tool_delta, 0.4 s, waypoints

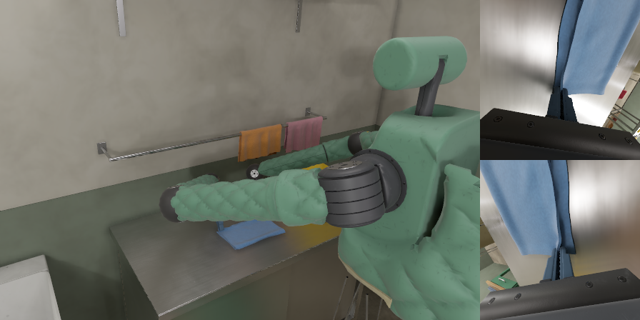R 142 924 1469, 24 89 -38, -49 45 75, 3. L -61 923 1357, 24 89 -38, 48 -45 -75, 2. Base. Camera 948, 1 40 92, 100 -3 0

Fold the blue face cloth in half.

R501501499500500500497 L500500500500500500498 B500500500
